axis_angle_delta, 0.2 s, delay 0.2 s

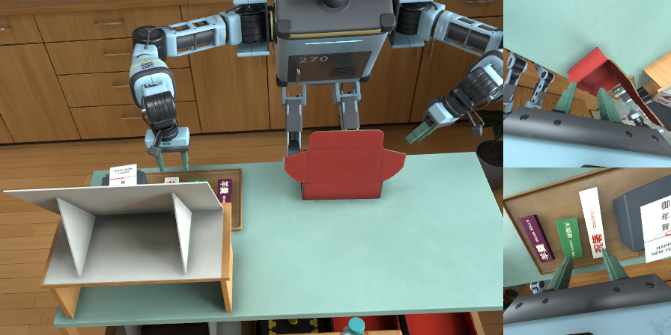R 542 -476 115, 3 1 -100, 0 -100 -1, 55. L 534 179 168, -2 -60 -80, 60 -64 47, 40. Base. Camera 1599 -212 1184, -70 -3 -72, 1 100 -6

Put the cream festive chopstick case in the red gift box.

right position: 0.6 -2.9 -0.4; rotation: -0.25 0.97 0.05 1.4
left position: 3.4 1.2 3.0; rotation: -0.66 0.68 0.33 36.6
base: 0.0 0.0 0.0
